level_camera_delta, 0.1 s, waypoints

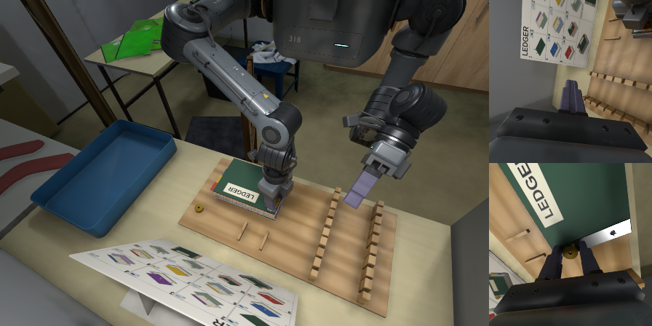R 43 636 379, 0 100 0, 63 0 78, 35. L 185 443 257, -53 65 -54, 29 74 60, 0. Base. Camera 704, -6 77 64, 100 7 0

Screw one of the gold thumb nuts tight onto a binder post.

R500499500500447500500 L500501501500500500501 B500500500
